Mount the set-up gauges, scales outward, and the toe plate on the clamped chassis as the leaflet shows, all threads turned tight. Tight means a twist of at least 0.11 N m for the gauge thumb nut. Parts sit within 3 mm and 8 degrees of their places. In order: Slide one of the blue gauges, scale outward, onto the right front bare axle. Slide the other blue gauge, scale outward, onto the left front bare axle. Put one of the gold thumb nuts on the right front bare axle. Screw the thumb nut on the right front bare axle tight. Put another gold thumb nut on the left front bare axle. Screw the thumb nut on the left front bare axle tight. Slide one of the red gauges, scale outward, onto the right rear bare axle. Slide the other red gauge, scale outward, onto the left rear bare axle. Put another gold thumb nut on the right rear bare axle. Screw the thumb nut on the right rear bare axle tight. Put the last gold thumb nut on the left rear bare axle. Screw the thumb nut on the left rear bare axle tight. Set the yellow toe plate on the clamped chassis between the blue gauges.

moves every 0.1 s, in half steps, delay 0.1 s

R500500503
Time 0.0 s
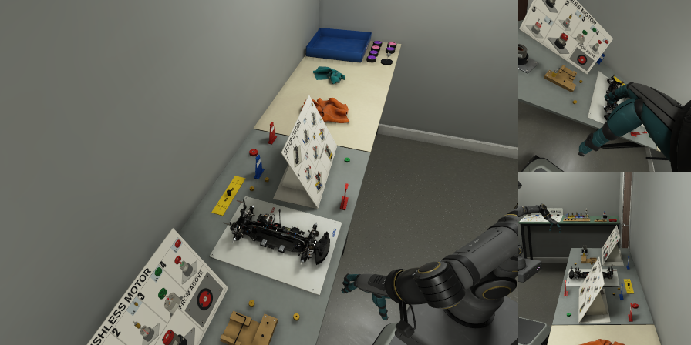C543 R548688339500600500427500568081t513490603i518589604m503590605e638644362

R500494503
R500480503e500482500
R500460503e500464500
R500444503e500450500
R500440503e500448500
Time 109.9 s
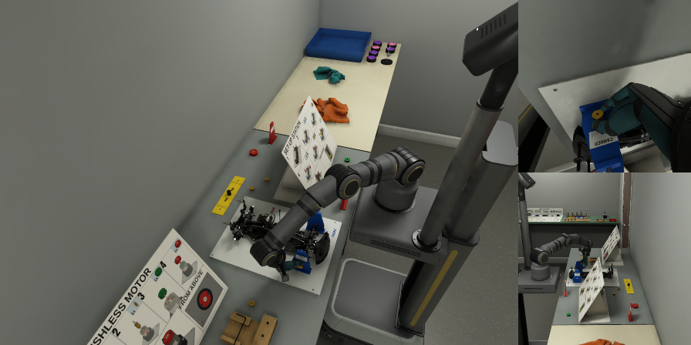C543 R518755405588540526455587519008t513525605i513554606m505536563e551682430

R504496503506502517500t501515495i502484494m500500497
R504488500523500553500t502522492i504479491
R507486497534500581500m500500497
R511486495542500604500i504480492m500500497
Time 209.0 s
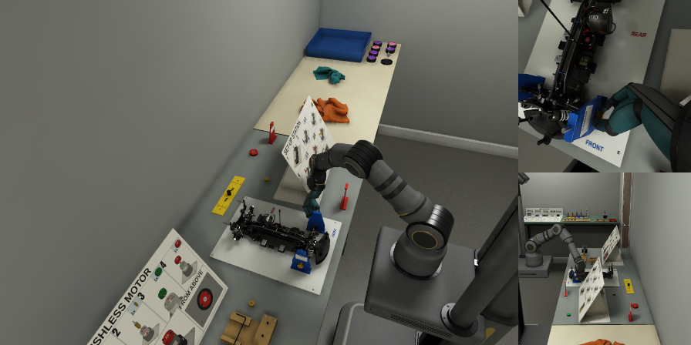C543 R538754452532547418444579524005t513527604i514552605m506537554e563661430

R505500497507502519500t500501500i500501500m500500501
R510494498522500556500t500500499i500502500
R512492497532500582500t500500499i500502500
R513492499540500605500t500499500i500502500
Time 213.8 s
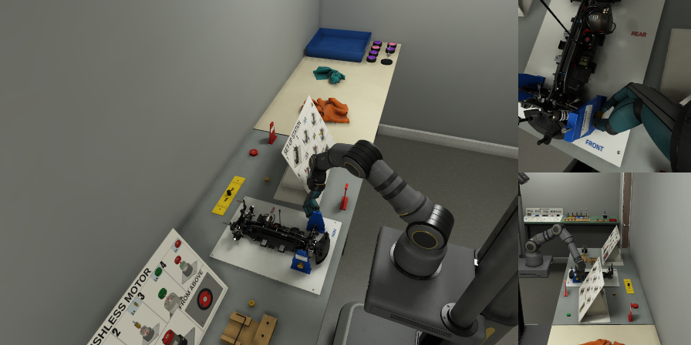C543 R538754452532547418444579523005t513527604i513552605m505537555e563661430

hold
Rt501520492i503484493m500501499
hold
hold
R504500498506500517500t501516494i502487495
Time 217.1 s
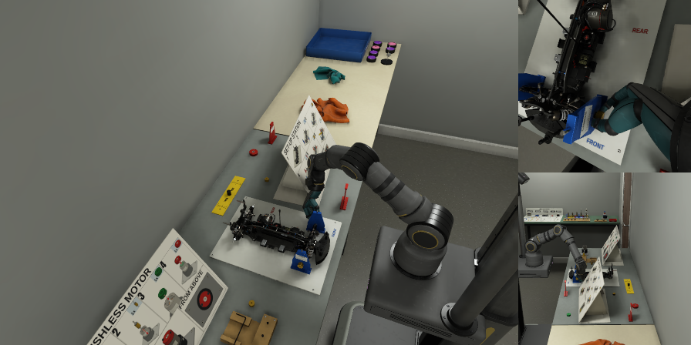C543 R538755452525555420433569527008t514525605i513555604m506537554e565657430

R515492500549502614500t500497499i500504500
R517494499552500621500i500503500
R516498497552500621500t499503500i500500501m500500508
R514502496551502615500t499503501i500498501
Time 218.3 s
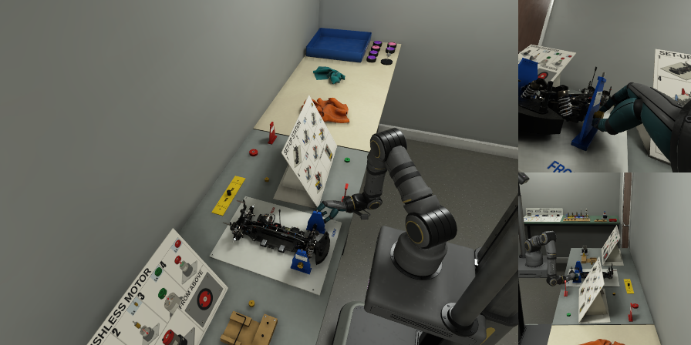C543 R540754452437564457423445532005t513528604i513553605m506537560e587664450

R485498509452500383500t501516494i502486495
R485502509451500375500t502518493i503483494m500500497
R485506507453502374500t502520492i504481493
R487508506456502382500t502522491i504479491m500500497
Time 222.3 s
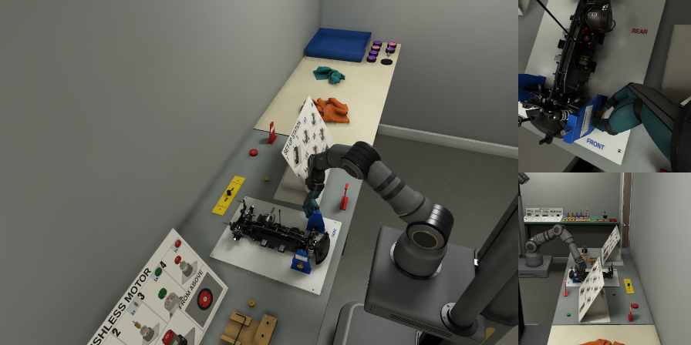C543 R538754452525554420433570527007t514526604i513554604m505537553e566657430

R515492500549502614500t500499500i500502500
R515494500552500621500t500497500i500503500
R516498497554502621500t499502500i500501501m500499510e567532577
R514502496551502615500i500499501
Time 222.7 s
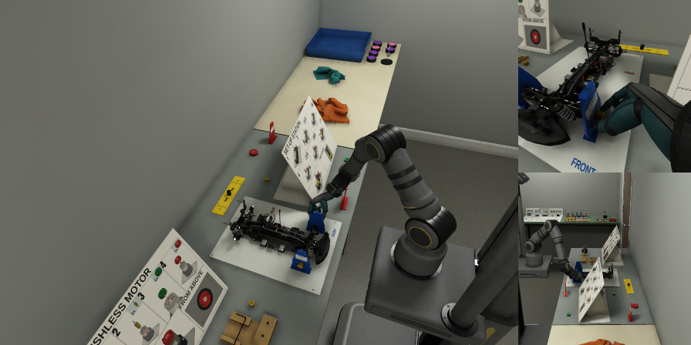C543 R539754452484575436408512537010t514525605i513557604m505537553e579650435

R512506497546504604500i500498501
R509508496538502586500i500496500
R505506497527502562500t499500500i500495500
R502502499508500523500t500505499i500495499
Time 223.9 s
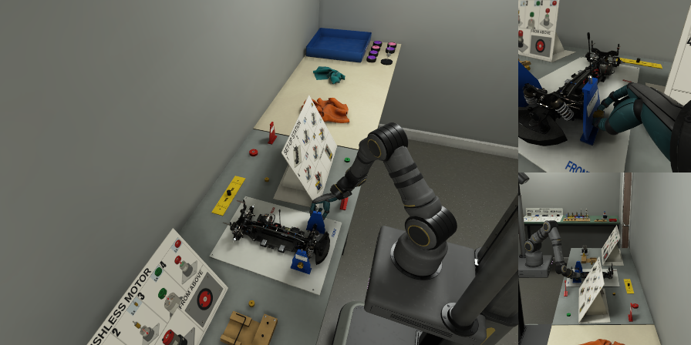C543 R539754452493573432410525536004t513528604i519553605m505537557e574651432

R487510501461500392500t503522491m500500497
R491510500468500411500
R495508498475498432500
R496506497483498459500
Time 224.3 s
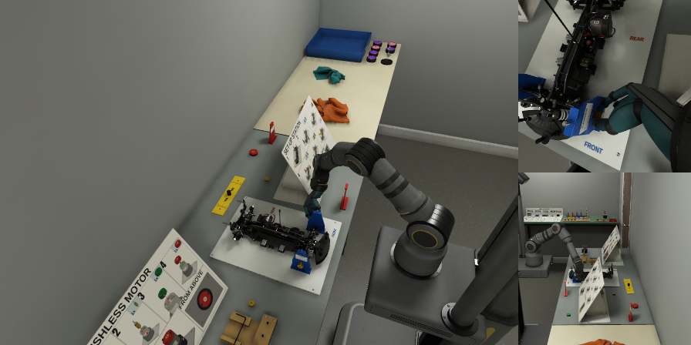C543 R538754452528550418440576525004t513528604i519552605m505537554e563661430

Rt504523490m500501499
hold
hold
R502500495506498517500t504518493i497485494
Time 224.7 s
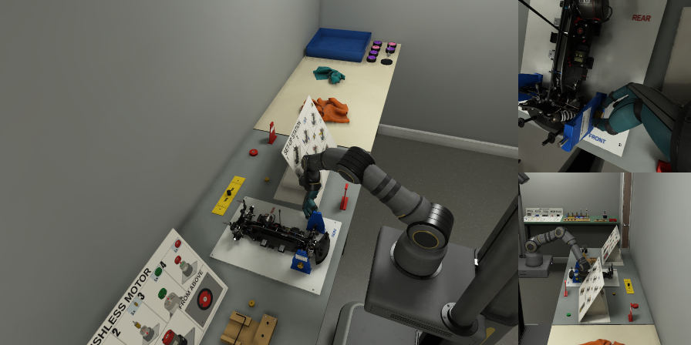C543 R538755452537539415454587520005t513528604i519552605m505537553e559667431

R505498496513498538500t501506498i498495498
R507494497525498563500t500499500i501500500
R512492497533500584500i503501500
R512492497542500604500t500499500i502501500
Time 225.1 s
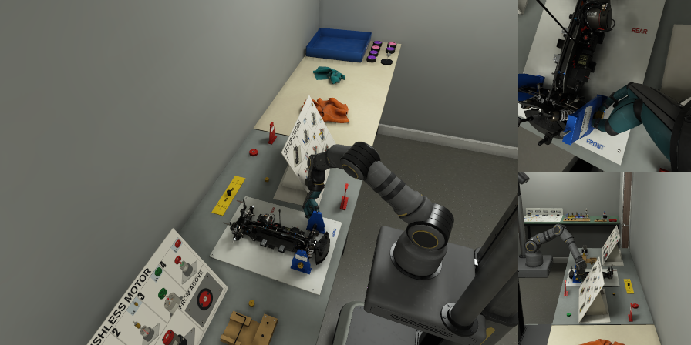C543 R538754452525555420434570527008t513525605i518553605m505538553e566656430

R514492498547500615500t500499500i502502500
R516494497552500621500t500496500i502504501m500500501
R517498494552500621500t499501500i497504501m500499509
R515502493550502616500t499501500i493500500
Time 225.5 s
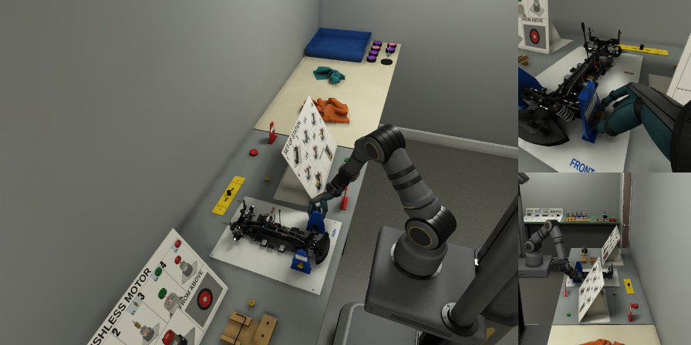C543 R539754452484575436408512538010t514524605i519555605m505538553e579650435

R513506494546502604500t499501500i494498500
R509506496538502586500i497496500
R505506497527502562500i500495500
R502502499508500523500t501509498i501492498
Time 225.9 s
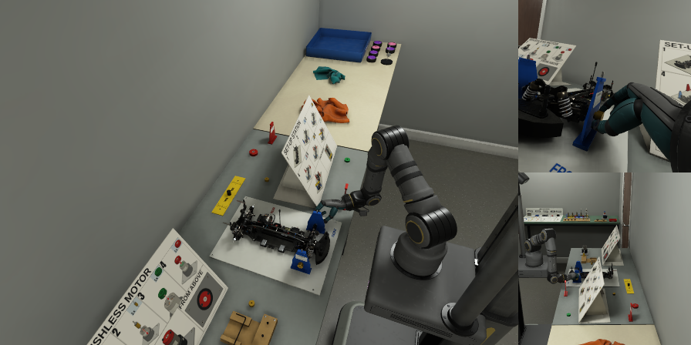C543 R540754451436564457423444532009t513524605i513556606m505536562e588664451

R498498501492500482500t501517494i502485494m500500498
R493496503476498443500t502523491i503479491m500500497
R488494508466498417500
R487494510458498396500m500500497
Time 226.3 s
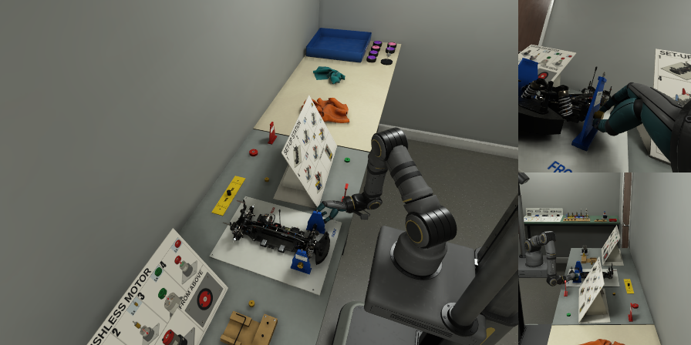C543 R540754451437564456423445532005t512528604i513553605m506537560e588664450

R485496509452500383500
R485500509452502377500i504479491m500500497
R485504507453502374500
R487508506456502382500
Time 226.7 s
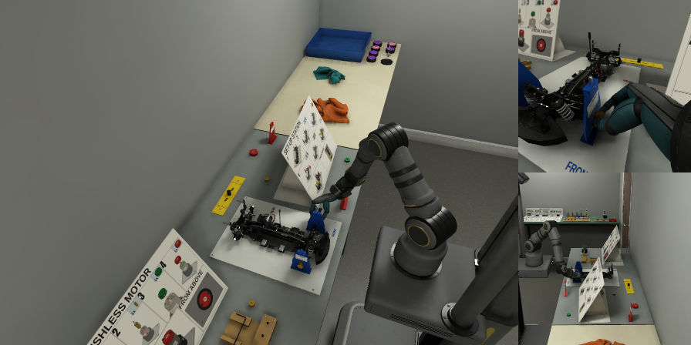C543 R539754452494573432410525535005t513528604i513553605m506537557e574651432

R490510502459502393500m500500498
R494508501468502413500
R496508500476502434500
R497506499484500461500t502522491i502480492m500501498
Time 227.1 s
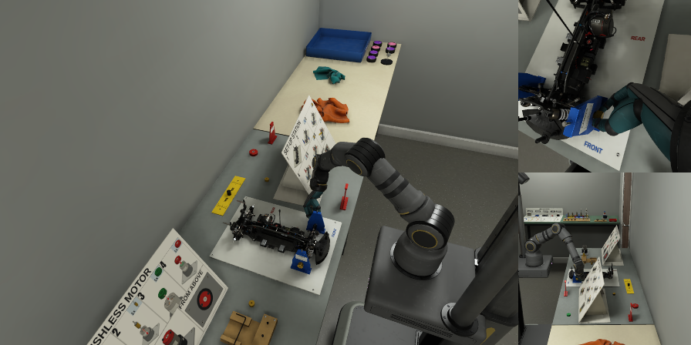C543 R538755452530550419440576525005t513527604i514552605m506537555e563661430

hold
R501502497496502495500
hold
hold
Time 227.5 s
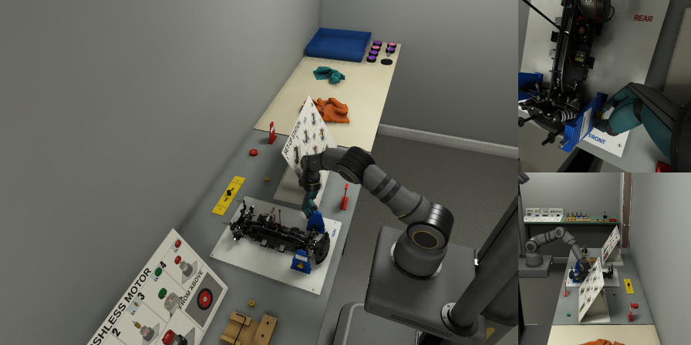C543 R538755452538539416454587520006t512527604i513552605m506538553e559667431

R504500498504500518500t502517494i502485495
R505496497513500538500t501506499i501495499
R510494498524500566500t500499500i500501500
R512492497533502586500i500501500
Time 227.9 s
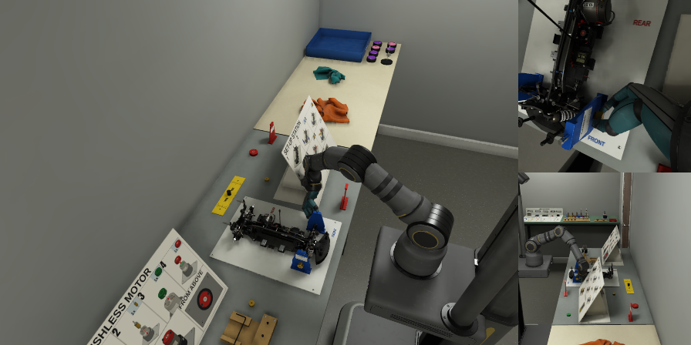C543 R538755452534545417447582522006t513526604i513552605m506538553e560664430

R514492498542500604500t500499500i500502500
R514492498547500615500t500498500i500502500
R516494497549500620500t500494500i500505500m500500502
R516498497550502622500t500503500i500501500m500499510
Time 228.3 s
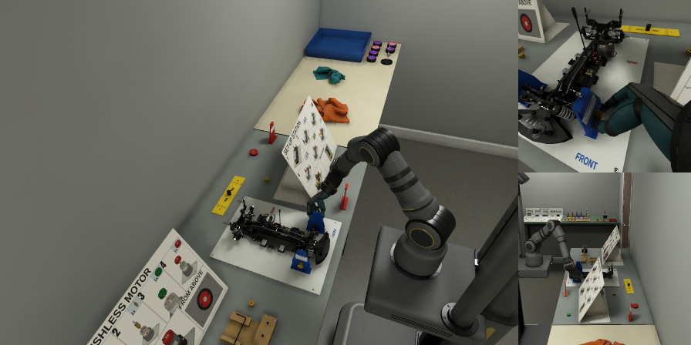C543 R539754452498572431412531535010t513524604i513556605m506538553e575651433

R514502496550504618500t501510498i501492498m500499508
R511504495545504607500t501519495i502482495m500500503
R509506496538502586500t500499500i500502500m499500502
R507504497527502562500t500506498i501495499m500500501
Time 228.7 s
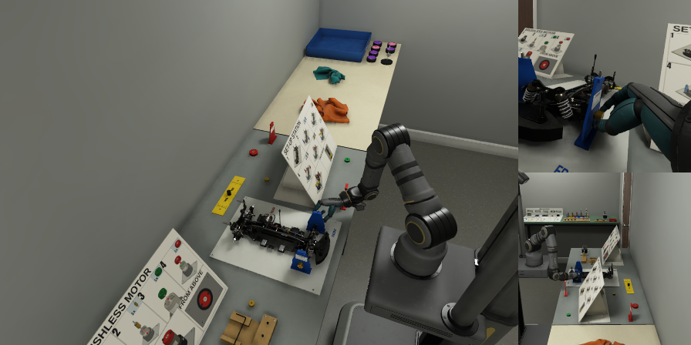C543 R540754451444569453417456534005t513527604i513554605m506537560e587660447

R502502499508500523500t501514495i502487496m500500499
R496498502492500482500t501515495i502485495m500500497
R491494504476498443500t500508498i501493498
R488494508466498417500i502492498m500500497
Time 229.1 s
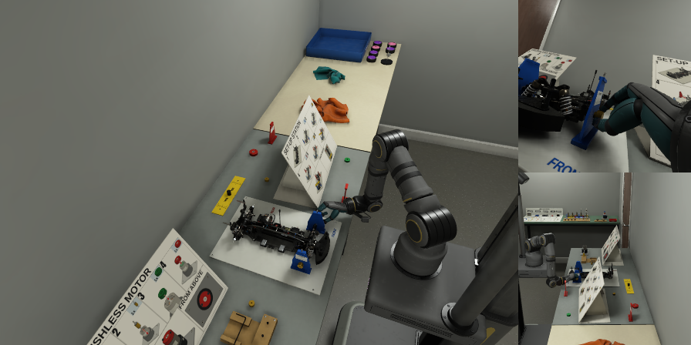C543 R540754451431560459428437530005t514528604i513553604m506537560e589668453

R486494509456498397500
R485498509452500383500t500512496i501490497m500500497
R484502508452502377500t500514495i501488496
R485506507453502374500t501515495i502485495m500500498
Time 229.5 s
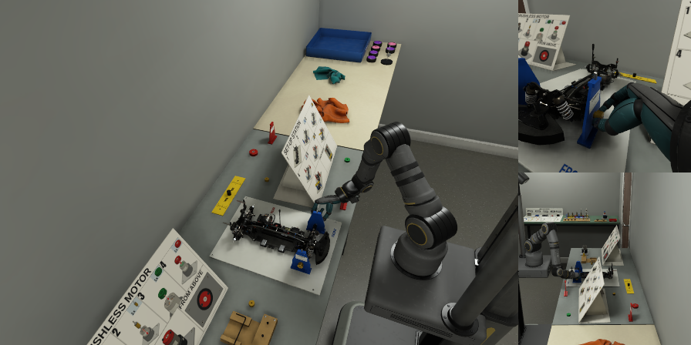C543 R539754452480576438407505537005t514528604i514554605m505537556e579650435

R486508504456502382500t501517494i503483494m500500498
R487512501460500391500t501519492i502481492
R491510500468500411500t501520492i502482493m500501498
R495510498473500433500e439580497
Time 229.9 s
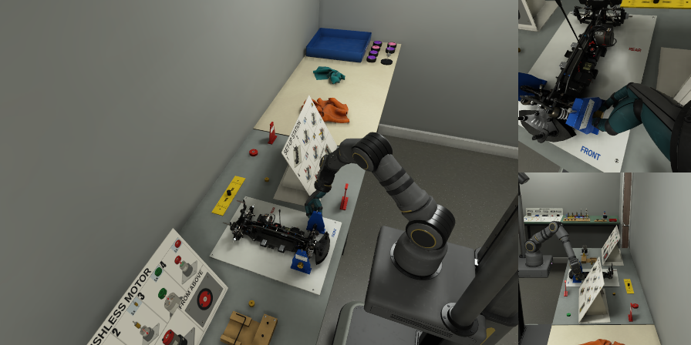C543 R538754452522557421430566528004t514528604i514553604m505537554e566657431

R501508497484502461500e464554499
hold
R502502495496500495500
hold
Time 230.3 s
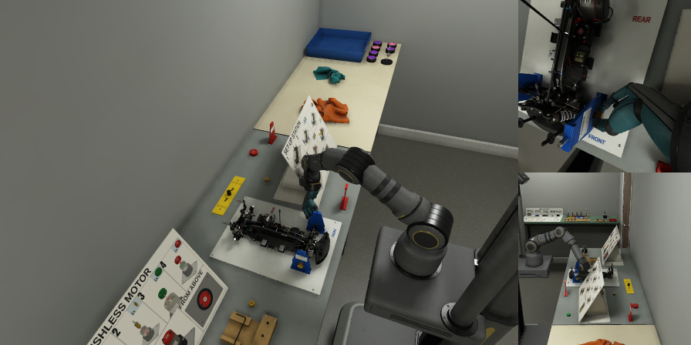C543 R538755452537540416454586521005t513527604i516552604m505538553e558667430

Rt503522491i500484494
R502502495499500503500t502517494i500487495
R505500496504500518500t501506499i500496499
R506498495511500537500t500499500i501500500
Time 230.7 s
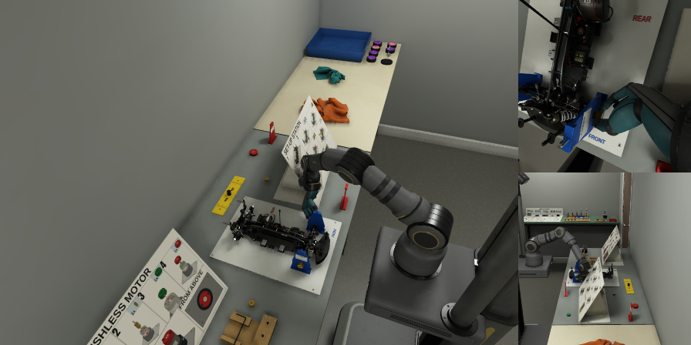C543 R538755452537540416454586521005t513527604i515552604m505538553e559666430

R509494496522500562500t500499500i501501500
R511492495533500584500t500499500i501502500
R514492496542500604500t499498500i500502500
R514492498547500615500t499497500i500503500
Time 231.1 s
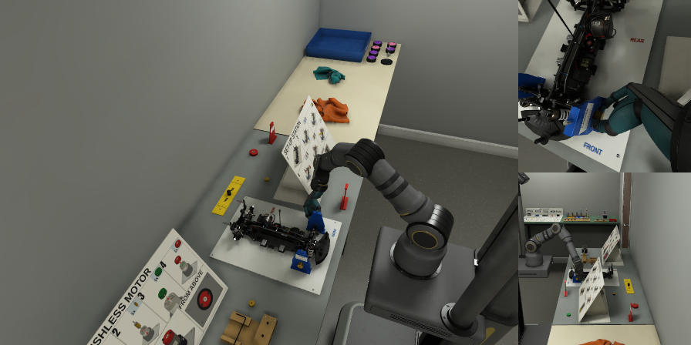C543 R538754452516563424424557531009t514525605i516555605m505538553e570653430

R517494499550500622500
R516498497551500624500t500504500i497502501m500499510
R514502496550502618500t500505500i497499501
R511506495545504607500i497498500
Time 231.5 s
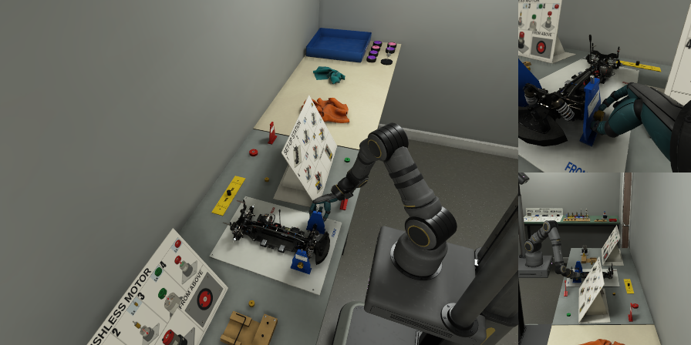C543 R540754451463575445409481537010t513524605i515558605m506536558e583656443

R509506496538504586500i499495500
R507506497527502562500t500503499i500497499
R502502499509500520500t500510497i501491497m500500499
R498498501492498482500t501518493i502484494m500500497
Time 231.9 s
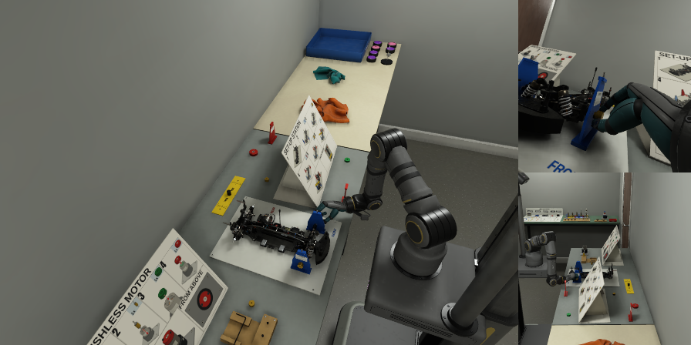C543 R540754451430559460429436530007t513526605i513555606m506537562e588668452

R492494506476498443500t502522491i504479492
R488494508464498418500i504480492m500500497
R485494509456500397500m500500497
R484496508452500383500
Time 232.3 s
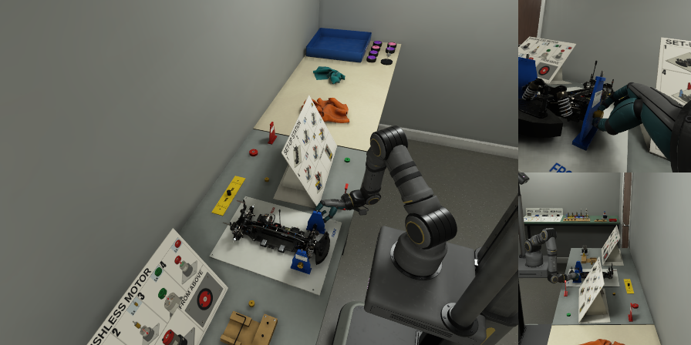C543 R540754452446570452416459534004t514528604i518553605m506537559e585659446

R484500508452500377500m500500497
R485504505453500374500
R486508504456500382500
R489510501461500392500t503522491m500500498
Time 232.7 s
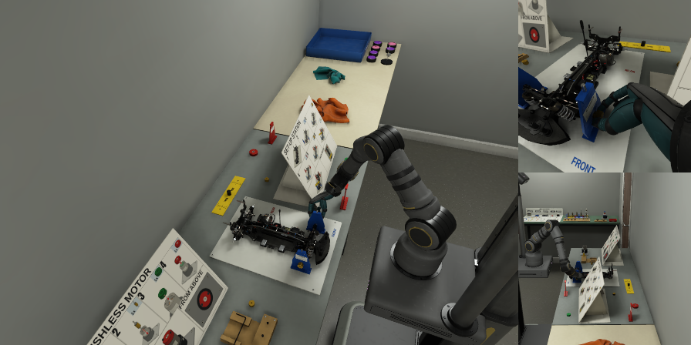C543 R539754452506568427417544533004t514528604i517552605m506537556e570654431

R493510499468500411500
R495510498475498432500
R496508497483498459500m500501498
hold
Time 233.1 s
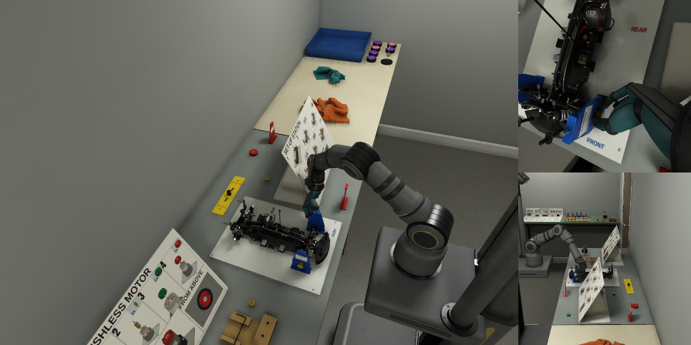C543 R538755452533544417447582523004t514528604i517552604m506537554e560664430

hold
Rt504523491i499483493
hold
R503502496501500502500t503517494i499486495
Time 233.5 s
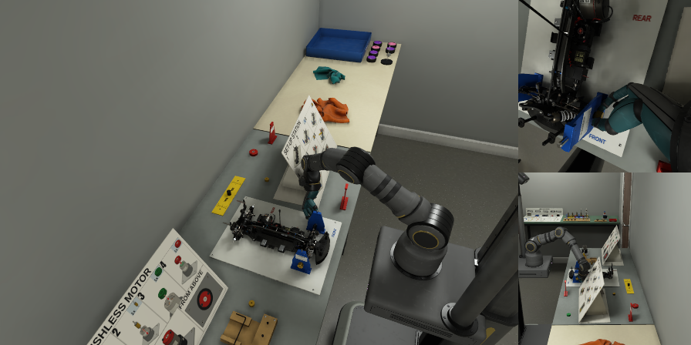C543 R538755452537539415454587520005t514527604i517552604m506538552e559667431

R505500496506500517500t501506498i500495499
R506498495514498535500t500499500i502500500
R509494496524498562500t500499500i502501500
R512492497533498584500t500499500i502501500
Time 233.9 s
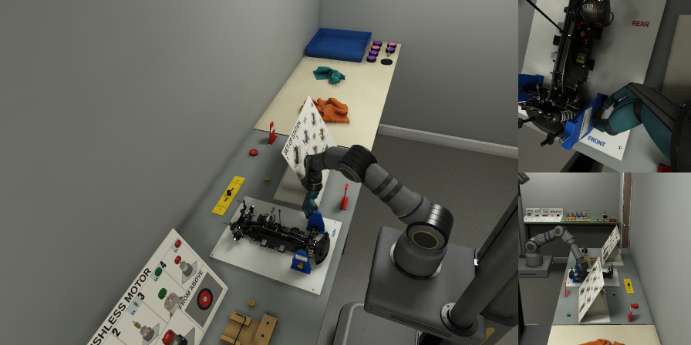C543 R538755452533545417446581523007t514526605i516553605m506538552e560663430

R513492499542500604500t500499500i501502500
R514492498547500615500t500497500i501503500
R516494497552500621500i501503500
R516498497553500623500t499503500i497503501m500499510
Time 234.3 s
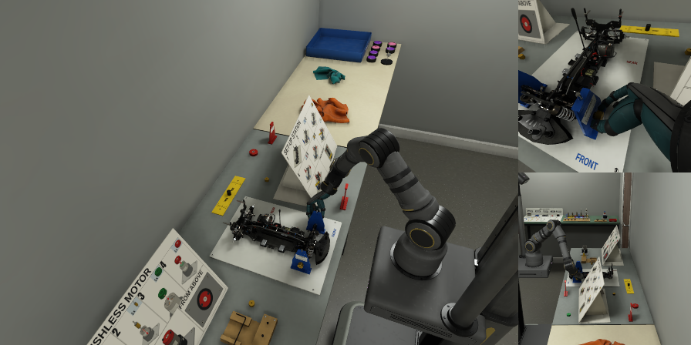C543 R539754452491574433410522537011t514523605i518556605m506538552e579650435

R514502496550502616500t499505500i495497501
R511506495544504605500t499503499i496500500
R508506494538502586500t500511497i499492497m500500501
R506506495527502562500t501519494i501485495m500500497
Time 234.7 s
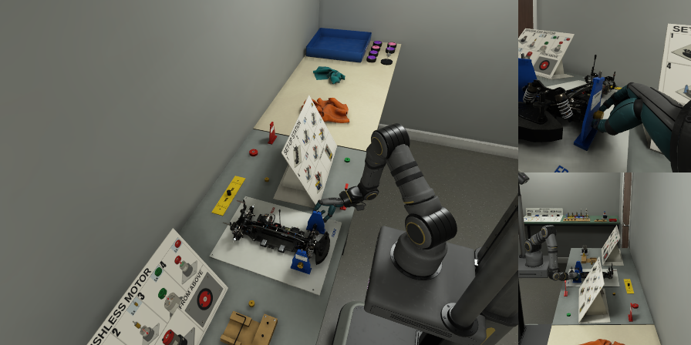C543 R540754451440566455420450533008t513526604i513556605m506537562e588664450

R502502499510500522500t502523491i503480492
R496498502492500482500m500500497
R490494507476498443500m500500497
R486494509466498417500
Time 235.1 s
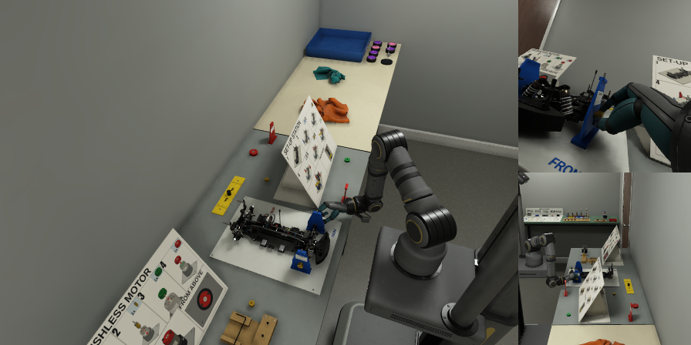C543 R540754451433561459426440531004t513529604i514553604m506537558e588664450

R485496509456498395500t502522491i502482493m500500497
R483498510451500381500
R483502510450500373500
R484506508454500373500m500501498
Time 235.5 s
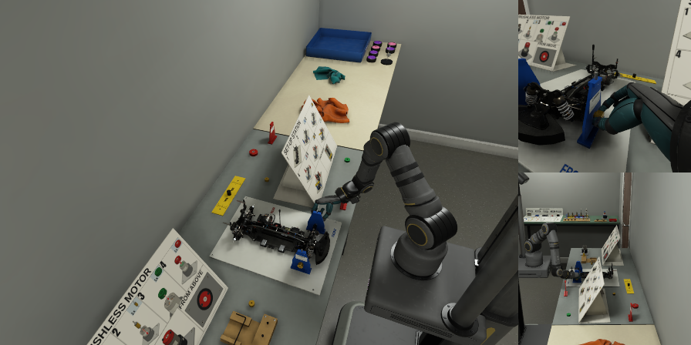C543 R540754452472575440407494537004t514529604i515554604m506537555e581652438

R485510505457500379500
R487512501462500390500
R491512500469500411500
R496510500479500435500t501517493i500486495
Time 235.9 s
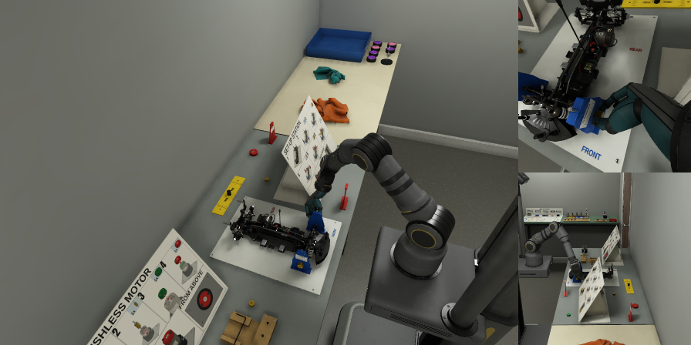C543 R538754452526553419435571525004t514529604i515553604m506538553e563661431

R499506498495500476500t500506498i500495499
R504502498509500515500t501500500i500501500
R507496497525500554500t501500500i501502500
R510494498535500581500t500500499i501503500
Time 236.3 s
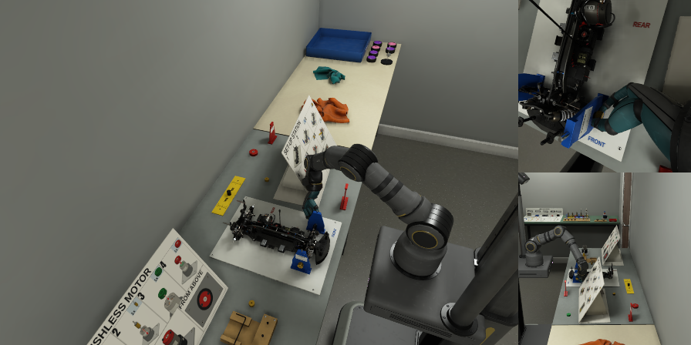C543 R538755452533545417445581522007t514526605i515553604m506538553e561663431

R513490499544502603500t499499499i500503500
R513490500547500615500t499498500i500504501
R517494499552500621500t499498500i500502500
R514498498553502623500t498501501i497501501m499499509e568534579
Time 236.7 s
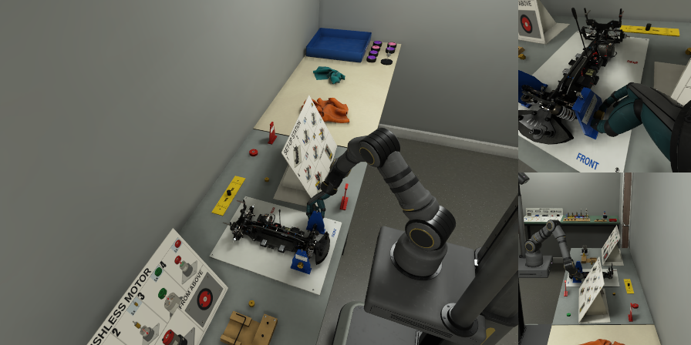C543 R539754452491574433409522536011t514524604i515558605m506538553e579650435

R514502496552504617500t499503500i498495500
R512506497547504606500t499502499i498500500
R509508496538502586500t501511497i501492498m500500501
R507506497527500562500t501518494i502485495m500500497
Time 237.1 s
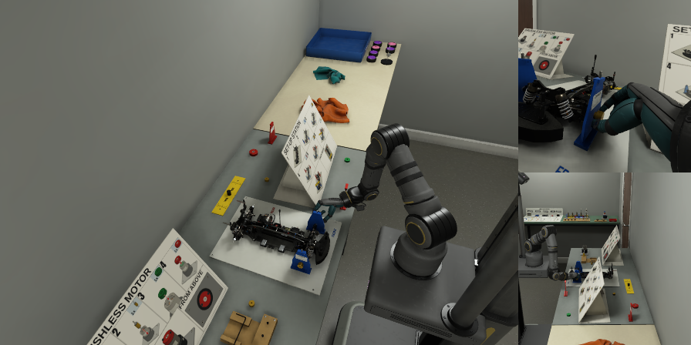C543 R540754451444569454417456535008t513526604i513556605m505536561e586660447

R502502499507500521500t502522492i503480493
R496498502492500482500m500500497
R492494506476498443500m500500497
R486492509466498417500
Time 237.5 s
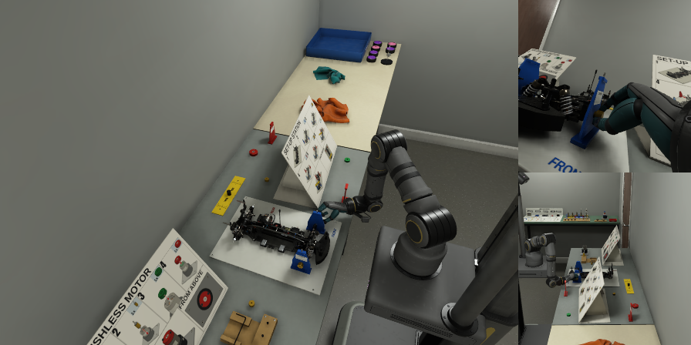C543 R540755451431560459428437530004t514529604i514554604m505536558e588668452

R485494509458498396500t501521491m500500497
R483498510452500383500
R482502508451500375500
R484506508452502372500m501501498
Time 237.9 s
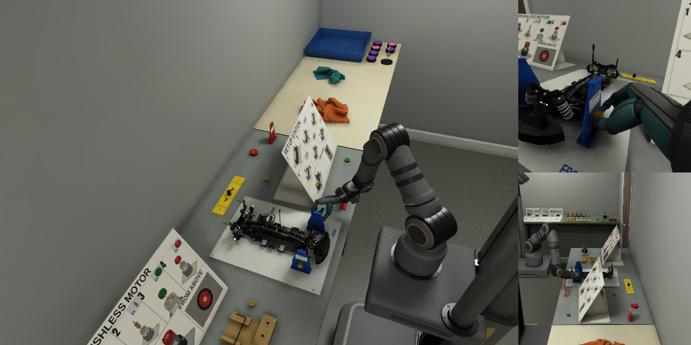C543 R540754452472575441407494537004t514529604i515554605m505536555e581652438

R485510505457502379500
R488512503462500390500
R492512502469500411500
R496512500475500432500
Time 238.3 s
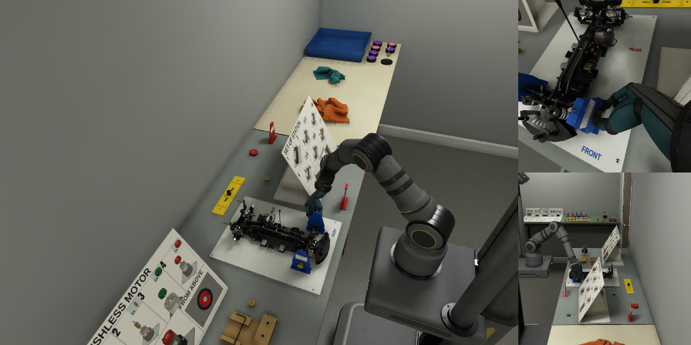C543 R538754452526553419435571526004t514529604i515553604m506537553e563661430

R497508499486500460500
Re479528497
R501504497499500494500
hold
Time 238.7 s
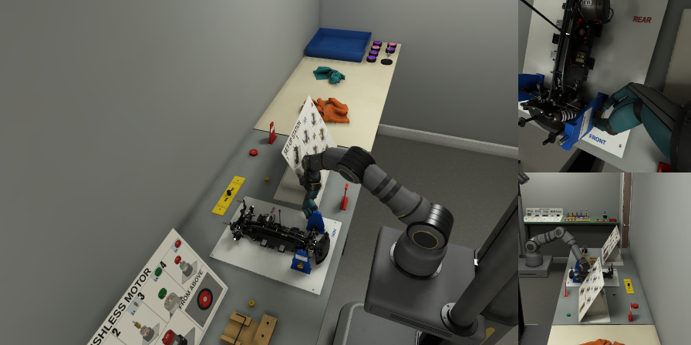C543 R538754452536539415453586519005t514528604i515553604m506537553e559667431

hold
R503502496508498516500t502517494i501488496
R505500497514498535500t500506499i500496499
R507496497527500562500t500499500i500501500
